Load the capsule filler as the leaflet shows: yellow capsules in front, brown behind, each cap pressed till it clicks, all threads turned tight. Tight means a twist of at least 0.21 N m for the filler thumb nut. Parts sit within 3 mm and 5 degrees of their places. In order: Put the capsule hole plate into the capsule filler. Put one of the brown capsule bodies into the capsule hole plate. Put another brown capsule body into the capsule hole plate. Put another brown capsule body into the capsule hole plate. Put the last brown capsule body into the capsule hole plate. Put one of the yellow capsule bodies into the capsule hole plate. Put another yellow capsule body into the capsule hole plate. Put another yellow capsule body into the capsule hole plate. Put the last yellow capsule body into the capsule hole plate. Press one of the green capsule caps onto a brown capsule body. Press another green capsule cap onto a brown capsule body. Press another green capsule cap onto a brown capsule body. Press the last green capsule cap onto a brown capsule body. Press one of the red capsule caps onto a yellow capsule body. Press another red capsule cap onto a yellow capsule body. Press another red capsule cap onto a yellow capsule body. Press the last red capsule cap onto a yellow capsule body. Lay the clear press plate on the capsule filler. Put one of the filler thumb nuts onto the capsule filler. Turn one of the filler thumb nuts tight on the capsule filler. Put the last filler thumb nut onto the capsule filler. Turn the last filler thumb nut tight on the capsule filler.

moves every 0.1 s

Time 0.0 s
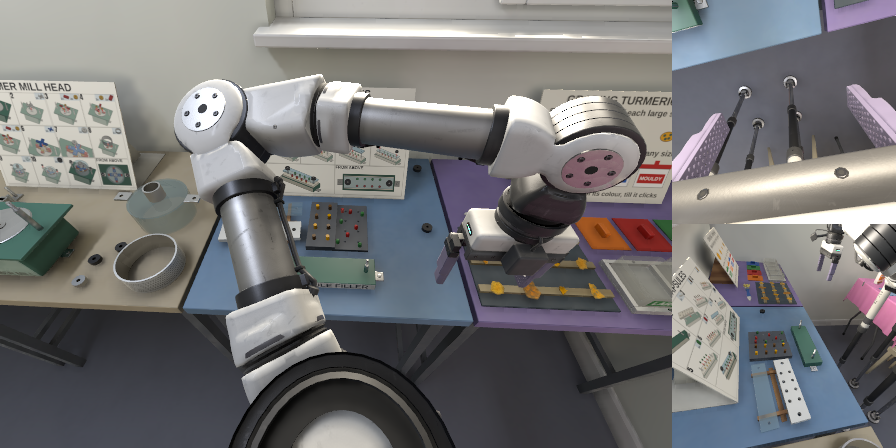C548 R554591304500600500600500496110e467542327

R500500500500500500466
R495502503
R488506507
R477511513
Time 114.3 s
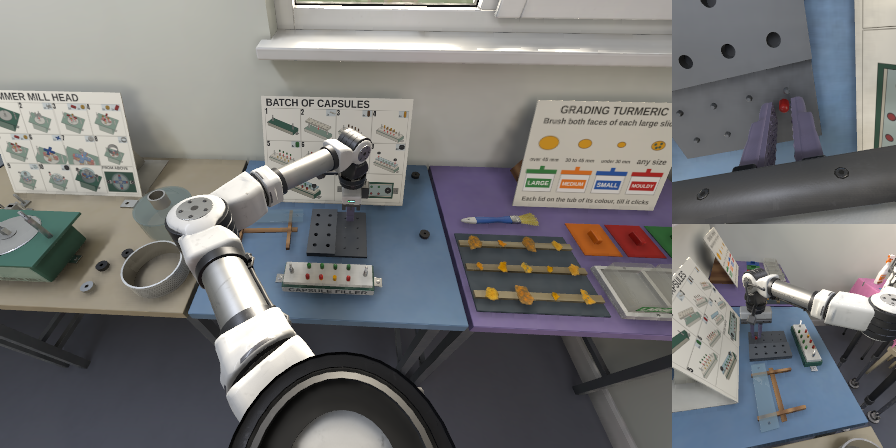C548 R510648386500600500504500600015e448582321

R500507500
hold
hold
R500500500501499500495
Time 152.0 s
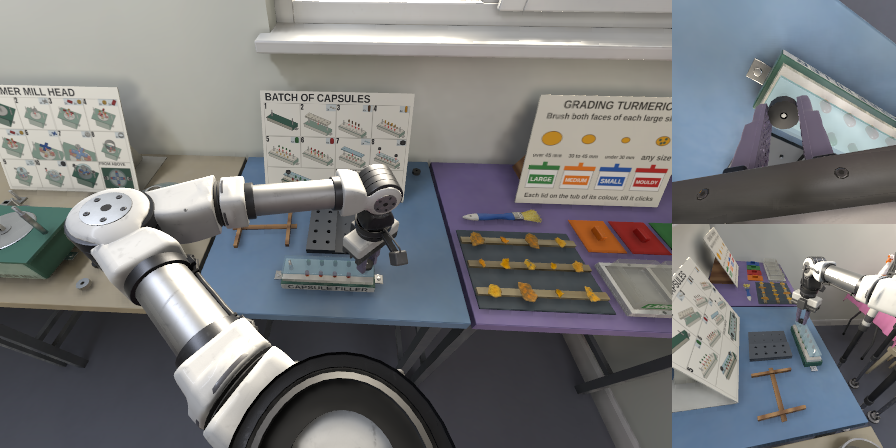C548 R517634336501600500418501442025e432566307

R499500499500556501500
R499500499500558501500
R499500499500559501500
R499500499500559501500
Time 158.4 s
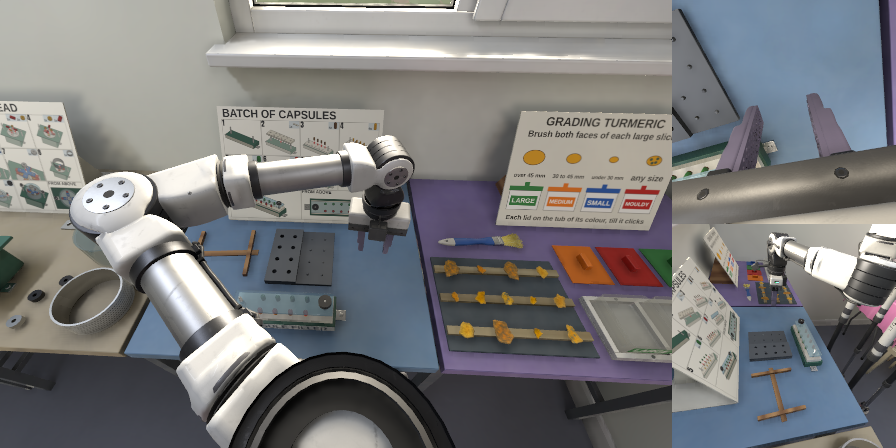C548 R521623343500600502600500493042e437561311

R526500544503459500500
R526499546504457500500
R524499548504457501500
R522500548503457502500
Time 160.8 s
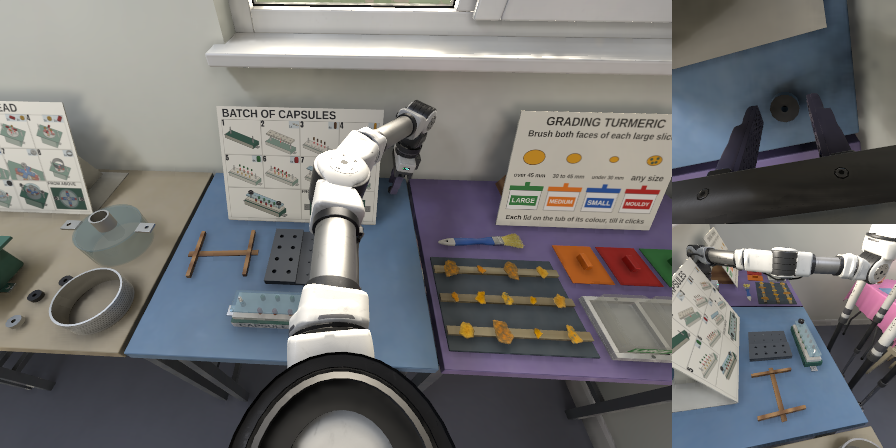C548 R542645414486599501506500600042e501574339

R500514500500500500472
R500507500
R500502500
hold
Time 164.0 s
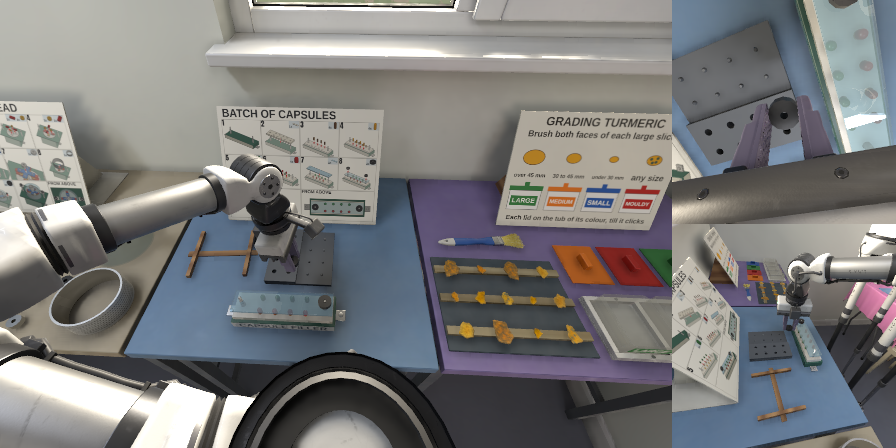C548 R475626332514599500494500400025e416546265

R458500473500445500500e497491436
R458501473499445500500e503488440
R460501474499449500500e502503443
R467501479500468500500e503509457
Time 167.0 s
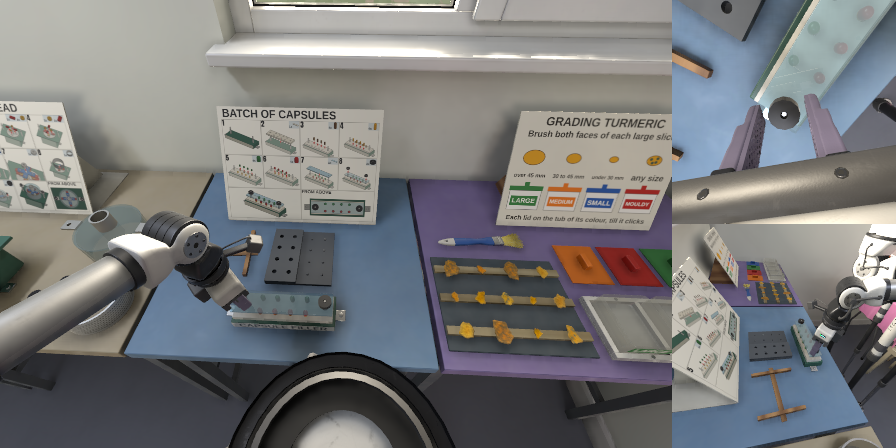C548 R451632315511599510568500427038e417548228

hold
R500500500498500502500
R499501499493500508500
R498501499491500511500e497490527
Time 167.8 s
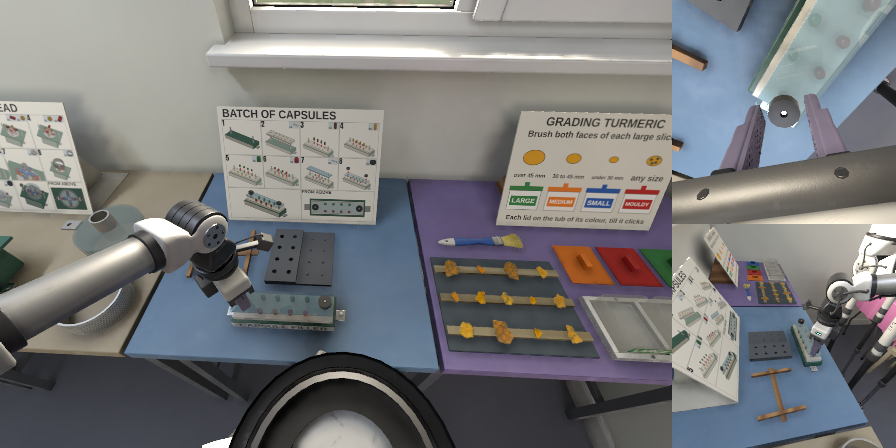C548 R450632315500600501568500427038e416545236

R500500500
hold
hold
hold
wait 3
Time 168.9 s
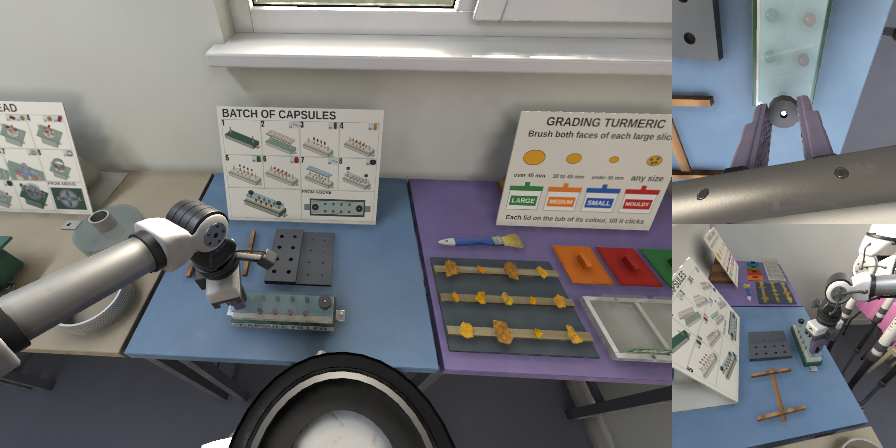C548 R450632315500600500516500401025e415547236

R500500500500560500500
R500500499500560500500
R500500499500560500500
R500500499499560500500e497510498
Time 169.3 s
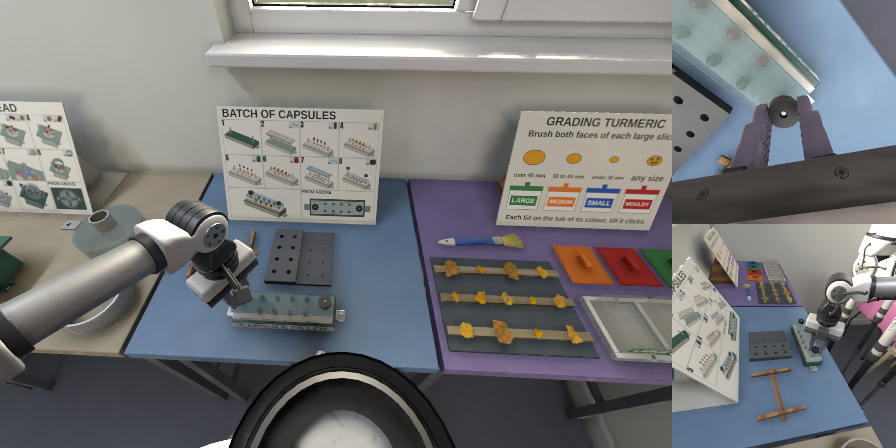C548 R450632315500600501433501426025e415550235

R500500499499560500500
R500500499500560500500
R500500499499560500500
R499500499499560500500
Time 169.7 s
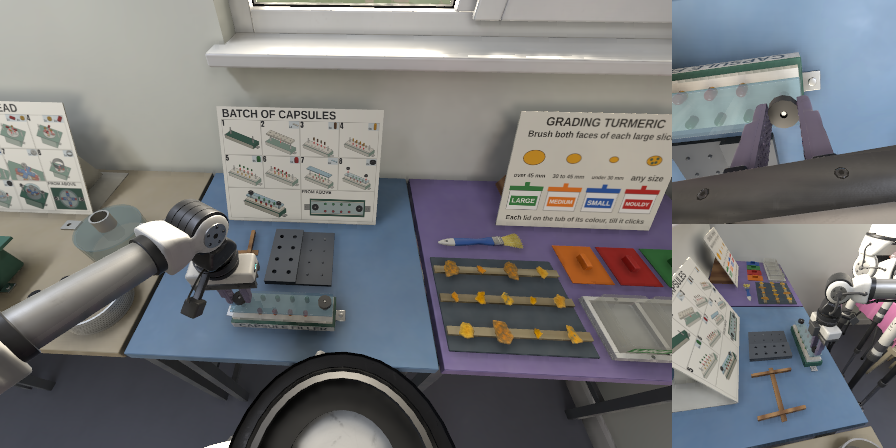C548 R451632315500600500400500506025e414554235

R499500499500560500500
R499500499499560500500
R499500499499560500500
R499500499500560500500
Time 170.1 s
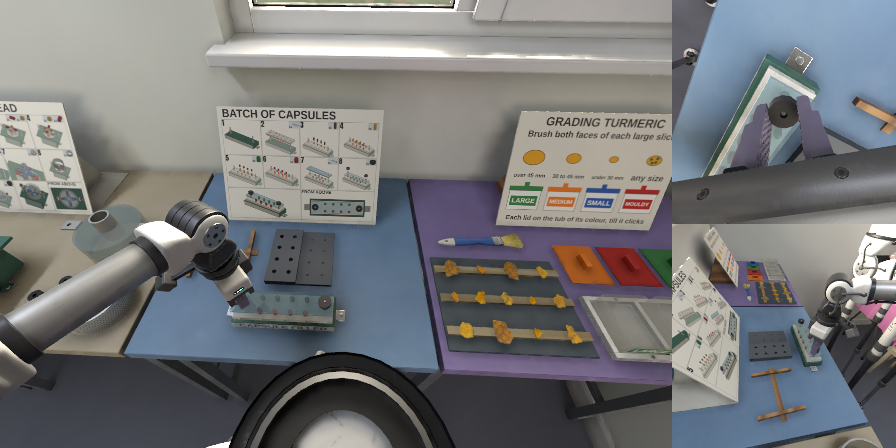C548 R451632315501600500442500582025e413557235

R499500499500560501500
R499500499499560501500
R499500499499560500500
R499500499500560500500
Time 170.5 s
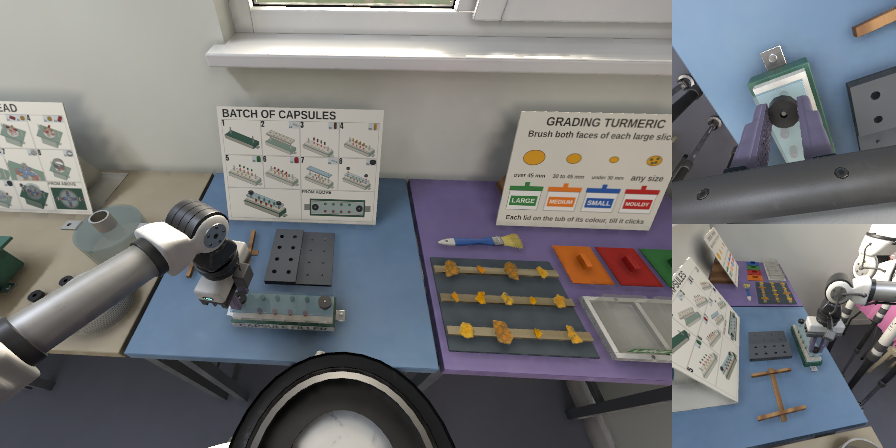C548 R451633315501600500528499596025e413559234

R499500499500559501500
R499500499500560500500
R499500500500560500500
R499500500500556501510e499507500
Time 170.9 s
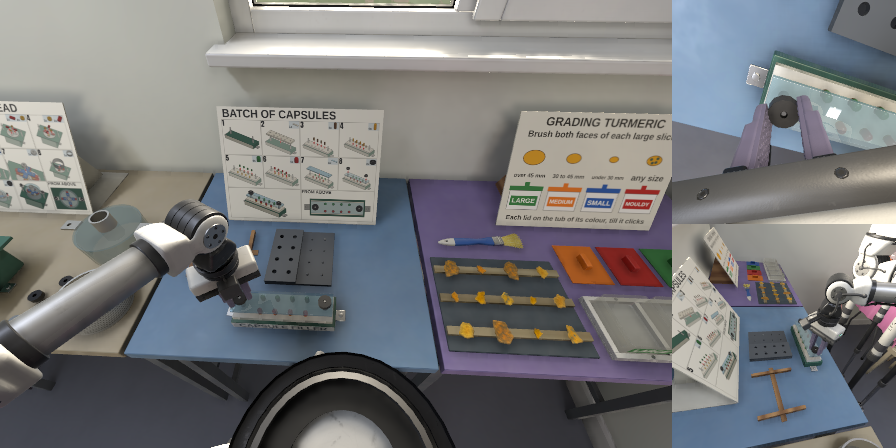C548 R451633315501600500592499538025e413560234

R499500500500535501509
R499500500500513500500
hold
hold
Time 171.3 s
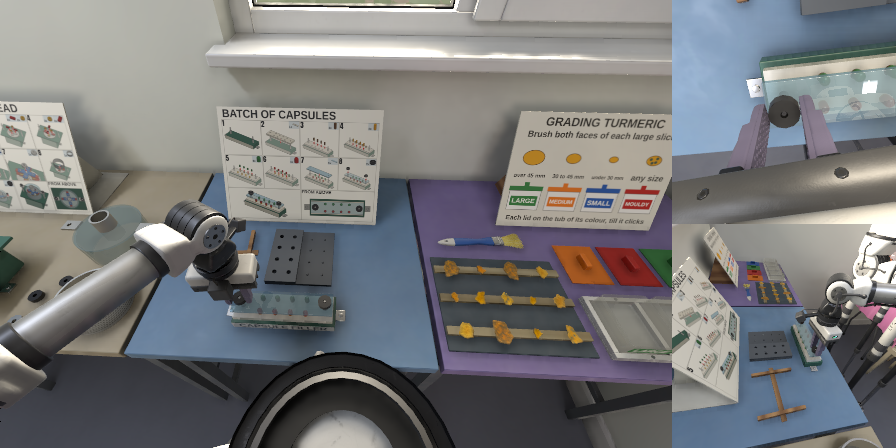C548 R450633315500600501600500507034e413562234

hold
R500500500500495500500
R500500500500476500500
R500500500500455500500
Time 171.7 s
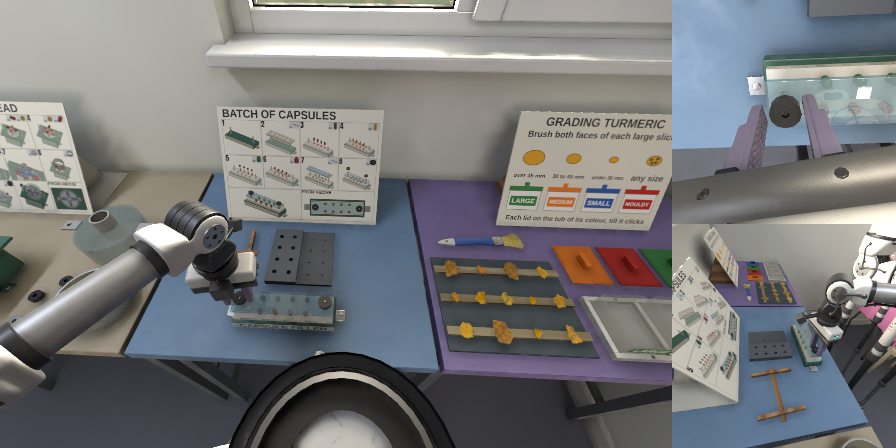C548 R450633315500600500597499522034e413562234

R501500500500445500500
R501500500500443500500
R500500500500443500500
R500500500500443500500
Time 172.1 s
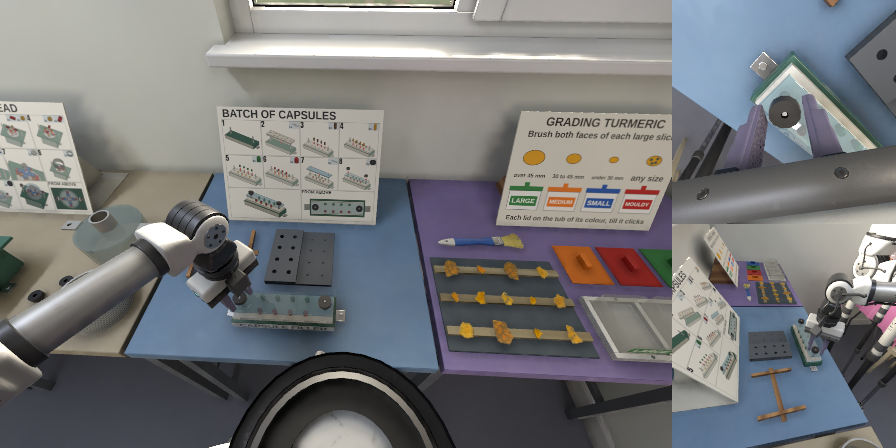C548 R450633315500600500549500587034e413559234

R500500500500443500500e500498499
R500500500500443500500
R500500500500442500500
R500500500500442500500
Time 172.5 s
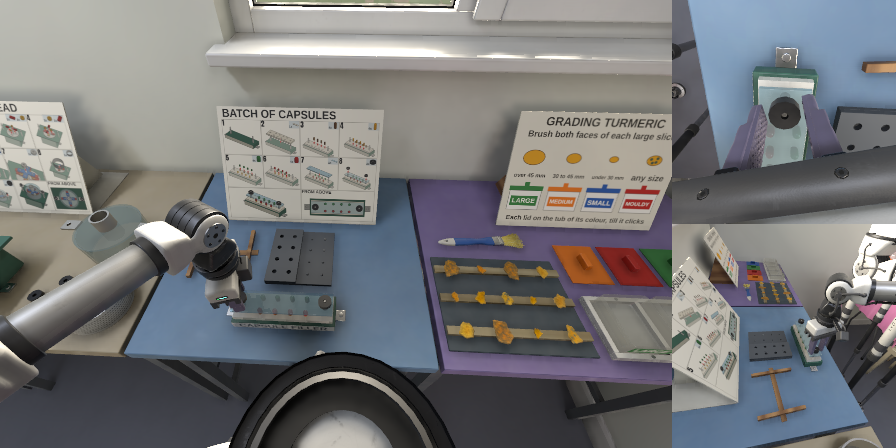C548 R450632315500600500466500594034e413557235

R500500500500443500500e500497499
R500500500500443500500
R500500500500443500500
R500500500500443501500
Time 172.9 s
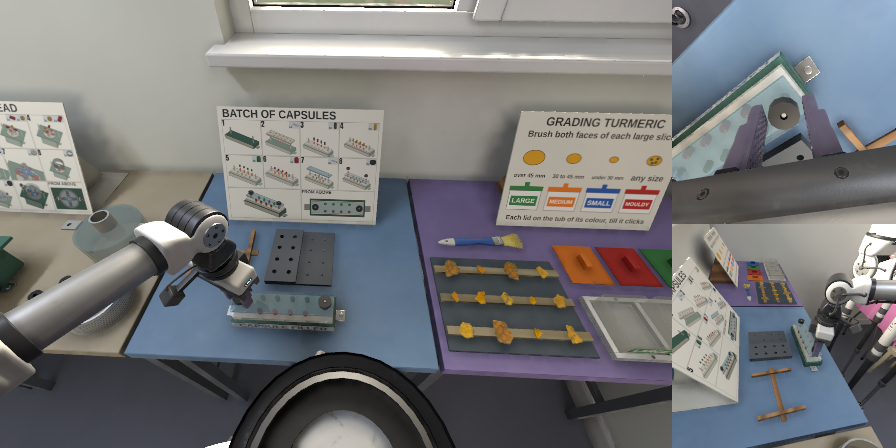C548 R450633315501600500406501535034e414555235

R500500500501443501500
R500500500501443500500e501498499
R500500500500443500500
R500500500500443500500
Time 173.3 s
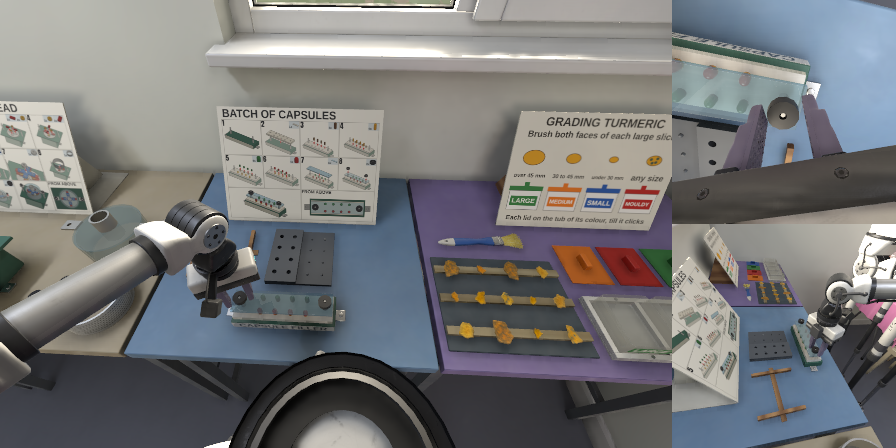C548 R450633315500600500412500453034e414553235

R500500500500443500500
R500500500500443500500
R500500500500443500500
R500500500500446500480e501495500
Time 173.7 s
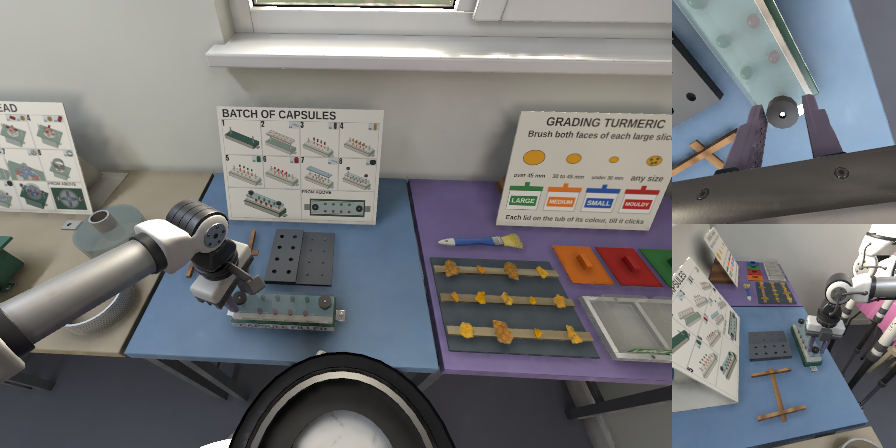C548 R450633315500600500478500402034e415549236

R500500500500466500500
hold
hold
hold
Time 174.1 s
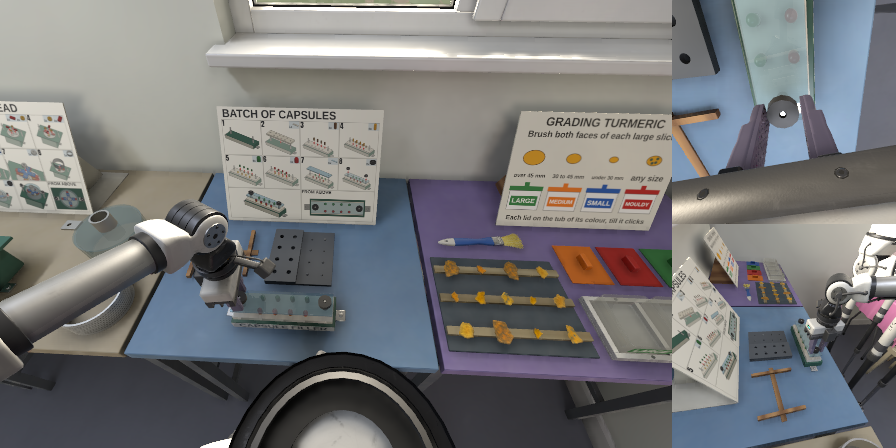C548 R450633315501600500508500400026e415549236

hold
R500500500500504500500
R500500500500523500500
R500500500500545500500
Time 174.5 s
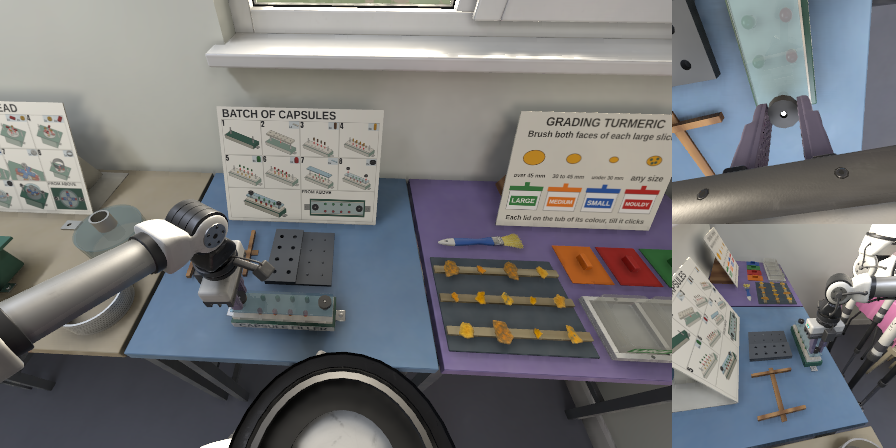C548 R450633315501600500493500400025e415549236

R500500499500555500500
R500500499500557500500
R500500499500557500500
R500500499500557500500
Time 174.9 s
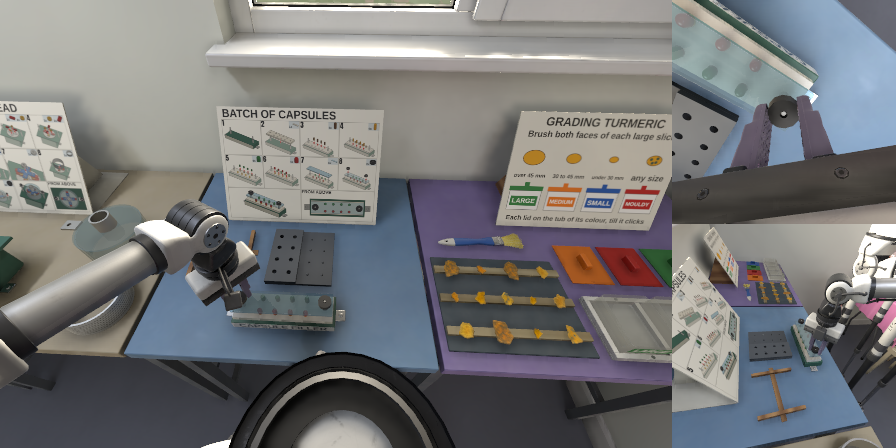C548 R450633315501600500421501438025e414552235

R500500499500557500500
R500500498500558500500
R500500498500558500500
R499500498499557500500e498510498
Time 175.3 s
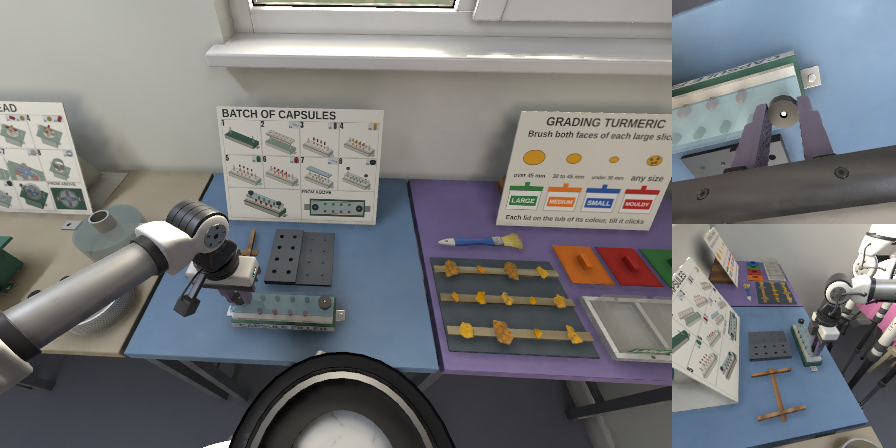C548 R451633315500600501402500520025e414554235

R499500498499557500500
R499500498500557500500
R499500498500557500500
R499500499499557500500
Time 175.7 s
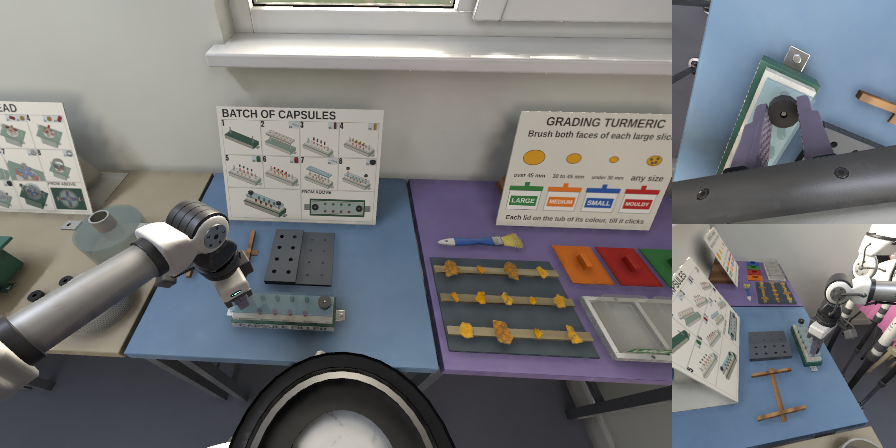C548 R451633315501600501450500587025e413558234

R499500499499557500500
R498500499499557500500
R498500499500557500500
R498500499500557501500
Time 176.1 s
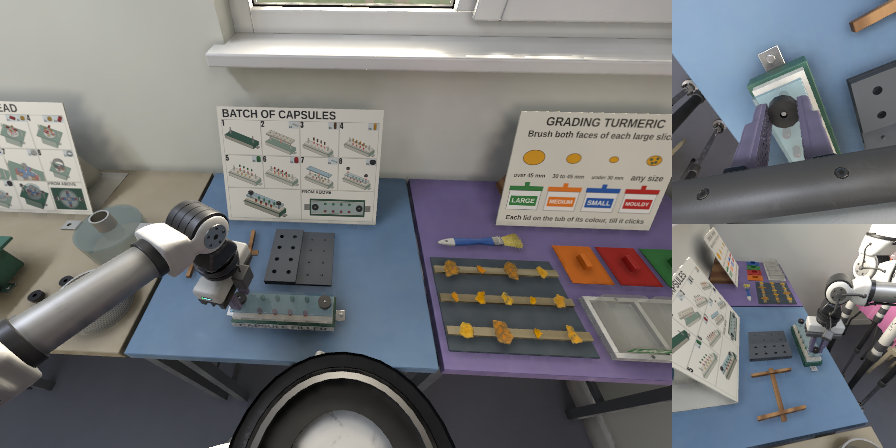C548 R451633315501600501533499594025e413559234

R498500499500557501500
R499500500500557501500
R499500500500557501500
R499500500500553501500
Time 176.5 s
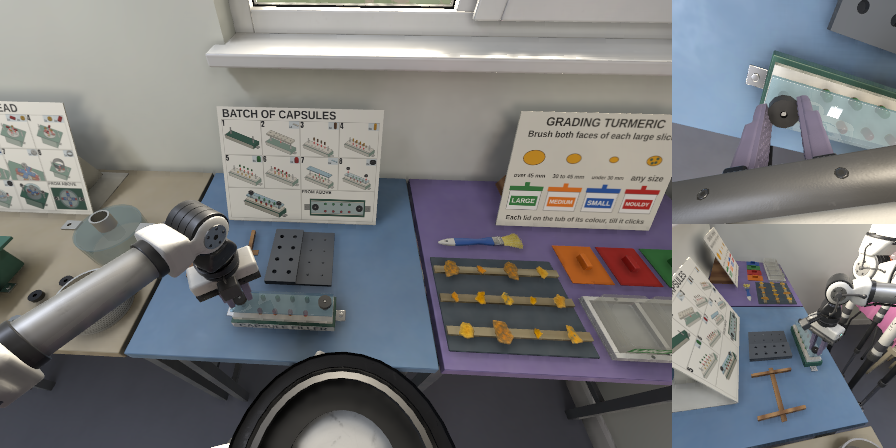C548 R451633315501600500593499537025e413561234

R499500500500534500500
hold
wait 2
R499500500500500501510
R499500500500500501509
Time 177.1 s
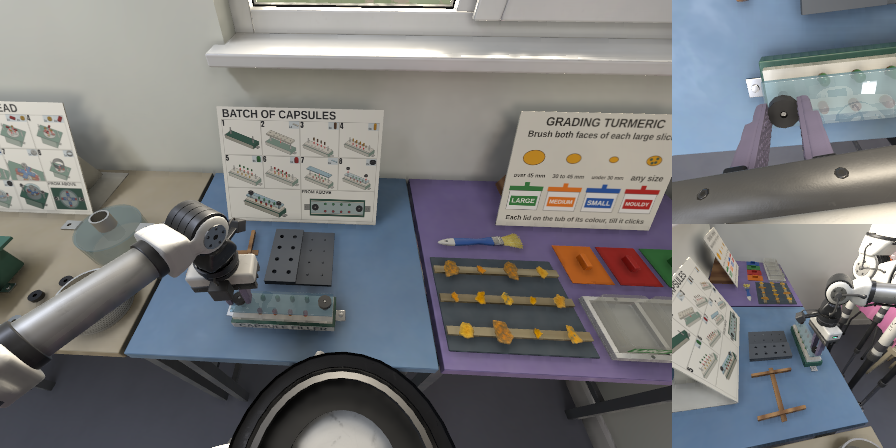C548 R451633315500600500600500508025e413561234

hold
hold
hold
hold
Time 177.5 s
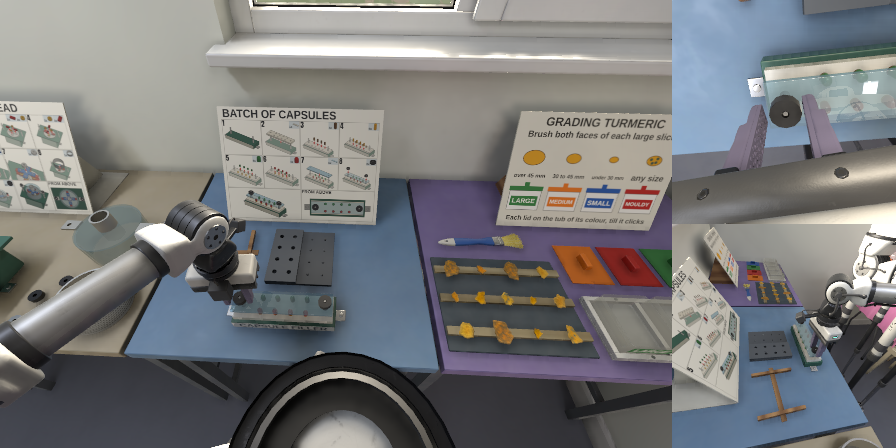C548 R450633315500600500600500508034e413561234

R501500500500487500500
R500500500500465500500e500501501
R500500500500449500500
R500500500500443500500
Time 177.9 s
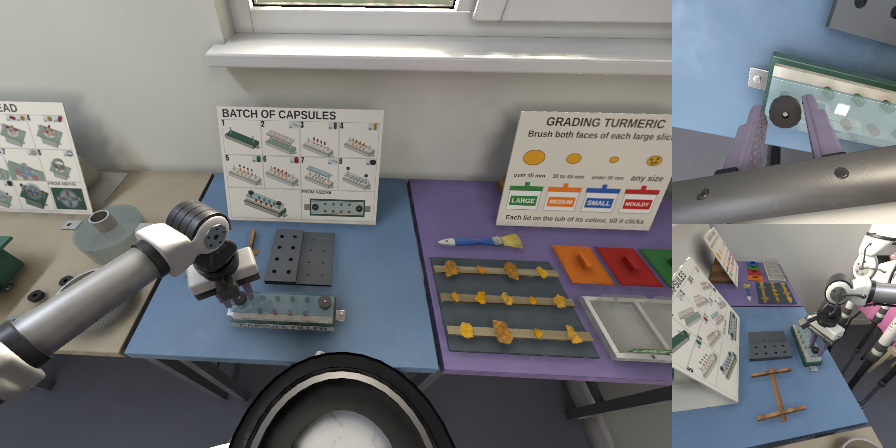C548 R450633315500600500586500550034e413561234

R500500500500443500500
R500500500501443500500
R500500500501443500500
R500500500500443500500e500499500
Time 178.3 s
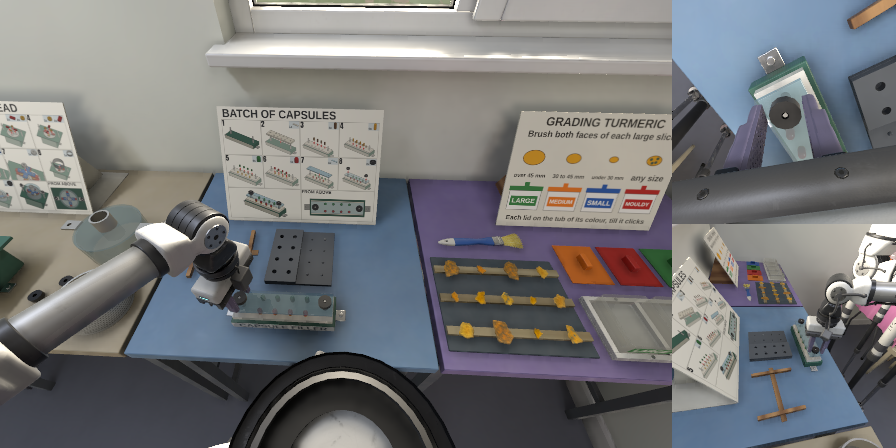C548 R450633315500600500519500598034e413558234

R500500500500443500500
R500500500500442500500
R500500500500442500500
R500500500501443500500
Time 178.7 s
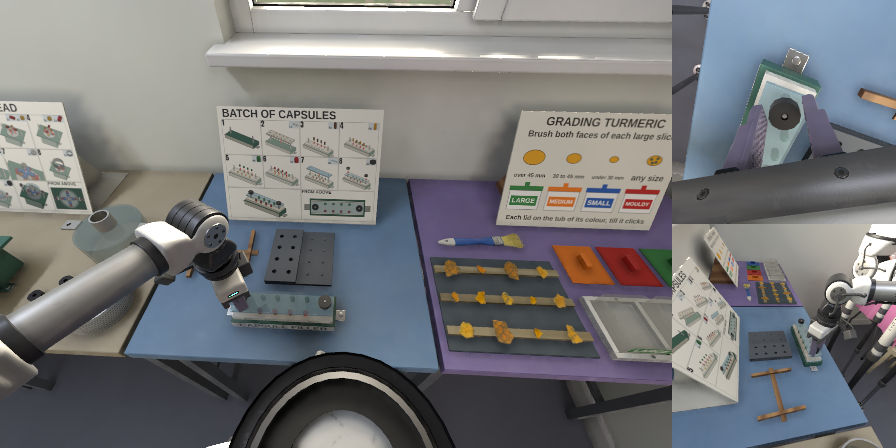C548 R450633315500600500437500578034e413557235

R500500500501443500500
R500500500500443500500e500498500
R500500500500443500500
R501500500500443500500
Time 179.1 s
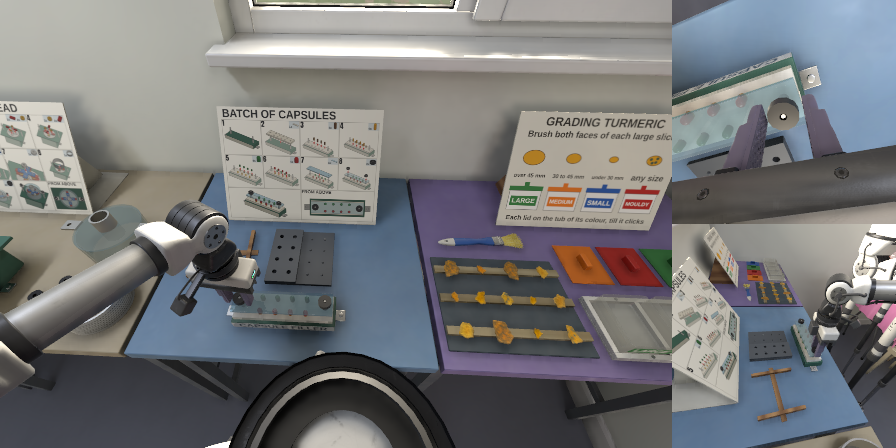C548 R450633315500600500400500504034e414555235

R501499500500443500500
R500500500500443500500
R499500500500443501500
R500500500500443501500e501495502
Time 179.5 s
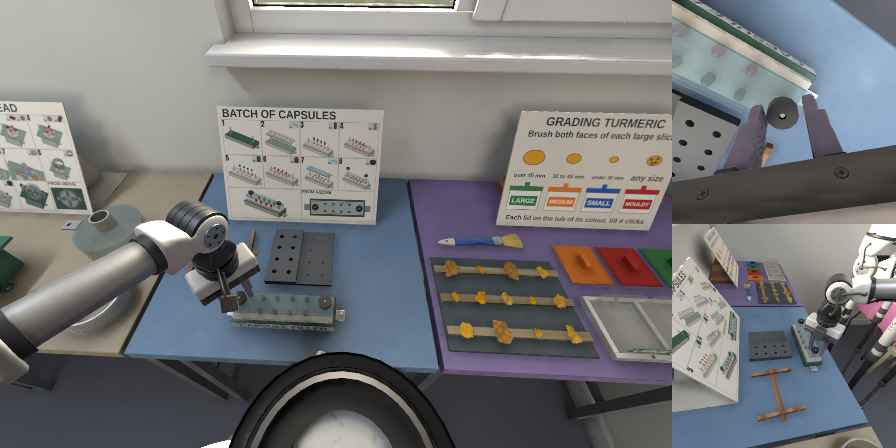C548 R450633315500600500431500427034e414551235

R501500500501443500500
R500500500501443500500
R499500500500455500480
R500500501500478500500
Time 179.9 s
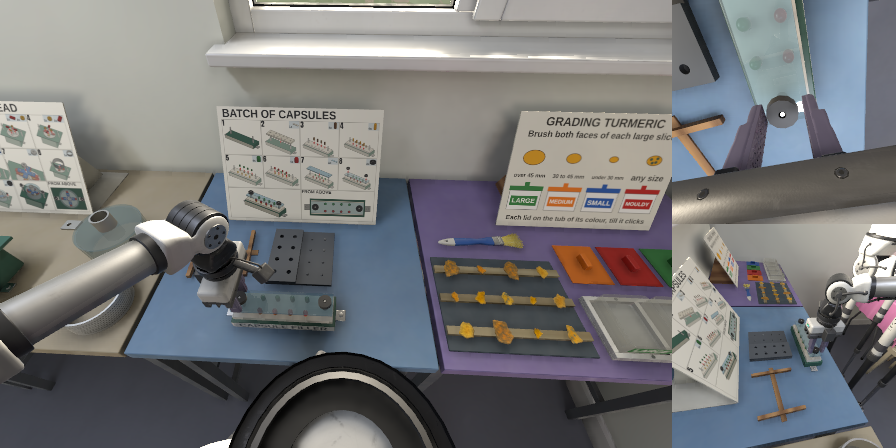C548 R450633315500600500503500400034e415549236

hold
hold
hold
hold
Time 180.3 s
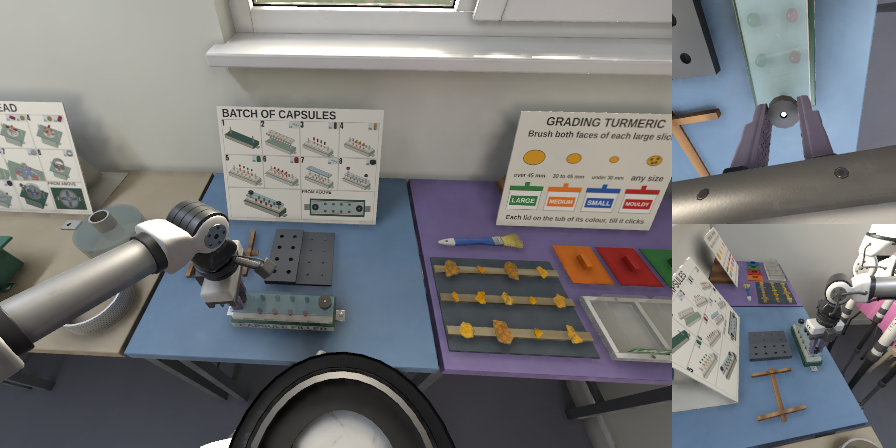C548 R450633315500600500508500400025e415549236

R500500500500513500500
R500500499500535500500
R500500499500551500500
R500500499499557500500
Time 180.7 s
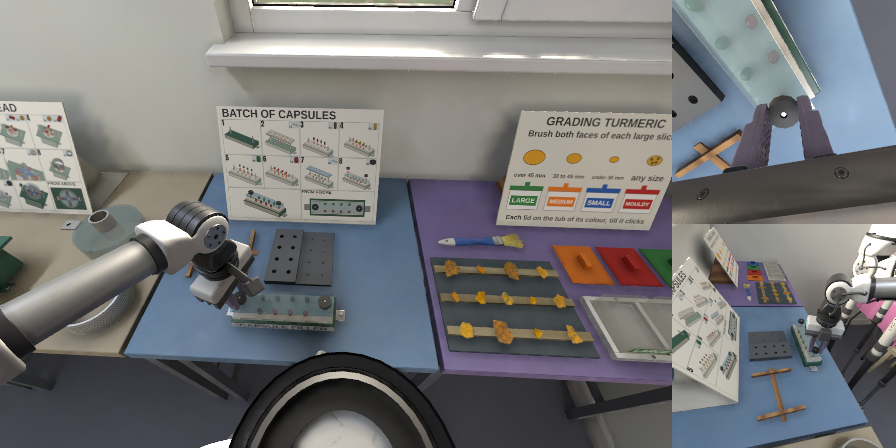C548 R450633315500600501454500411025e415550235

R500500499499558500500
R500500499499557500500e497510497
R500500499499557500500
R500500499499557500500
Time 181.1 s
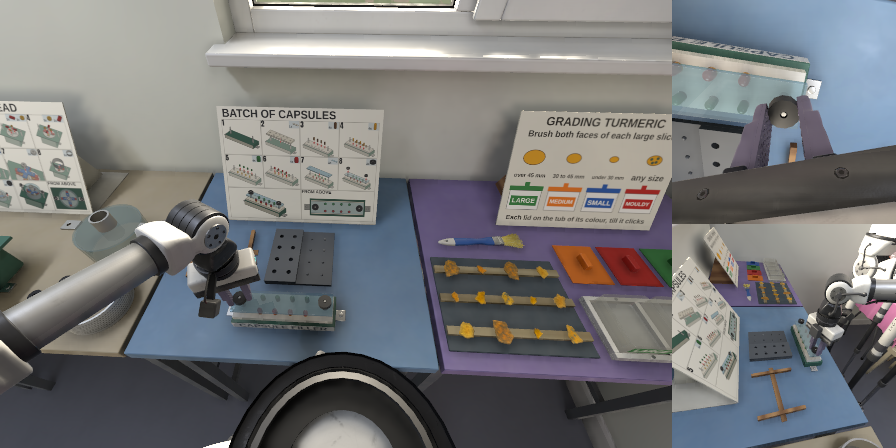C548 R451633315500600501403500477025e414554235

R500500499499557500500
R499500499499558500500
R499500499499558500500
R499500499499557500500
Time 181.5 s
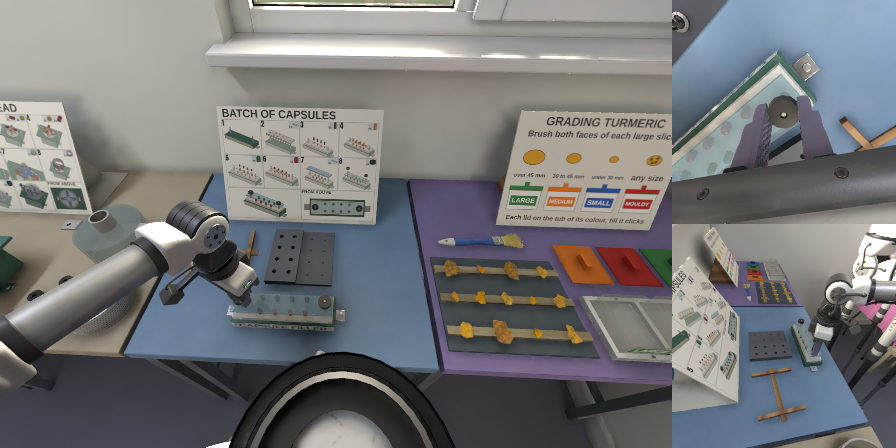C548 R451633315501600501419500559025e413556235

R499500499499557500500
R499500499499557500500
R499500499499557500500
R499500499500557500500
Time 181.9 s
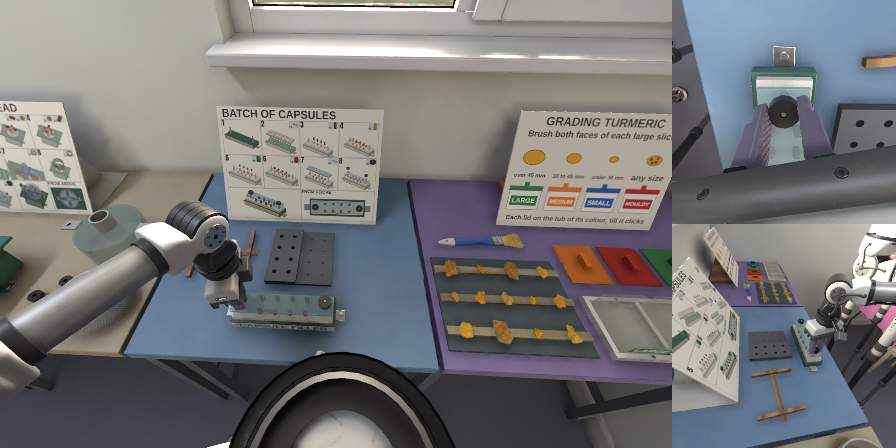C548 R451633315501600500491500600025e413558234

R499500499500557500500
R499500499500557501500
R499500499500557501500
R499500499500557500500
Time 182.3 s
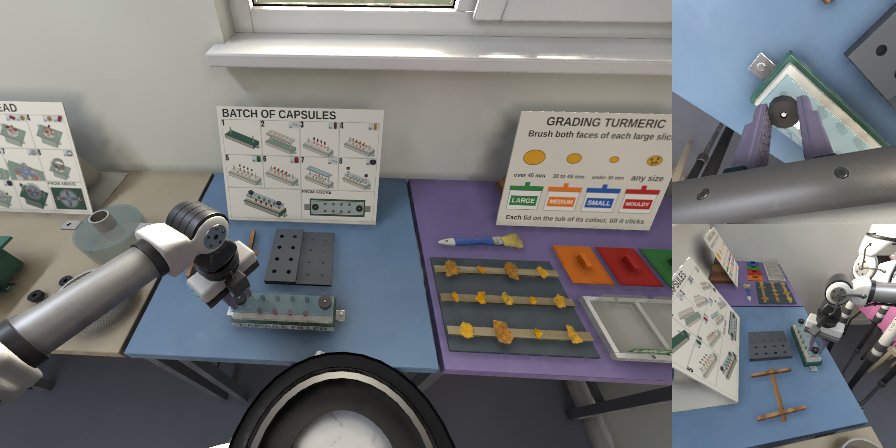C548 R451633315501600500569499572025e413560234

R499500500500557500500
R499500500500557501500
R499500500500545500510
R499500500500522500509
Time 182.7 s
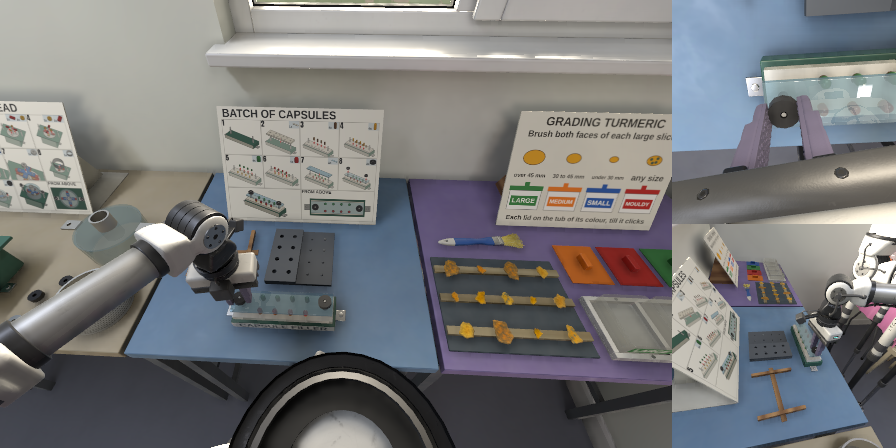C548 R451633315501600500600499509025e413561234

hold
hold
R499500500500500501500
hold
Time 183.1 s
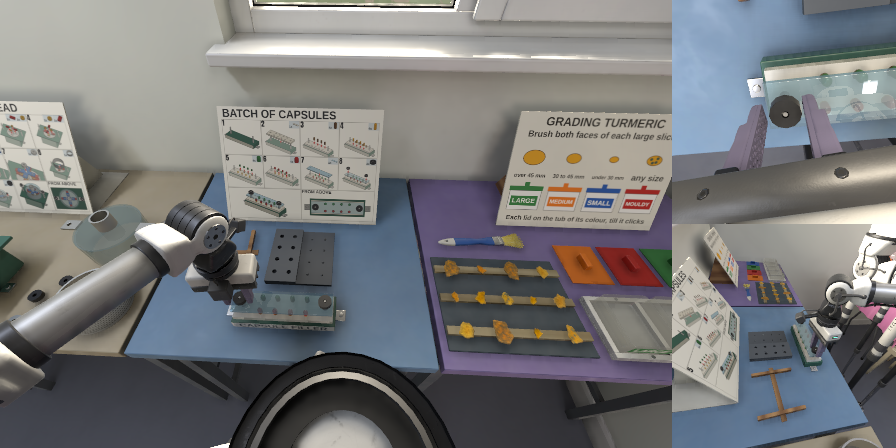C548 R450633315500600500600500508034e413561234

R501500500500487500500e500502501
R501500500500464500500
R500500500500449500500
R500500500500444500500
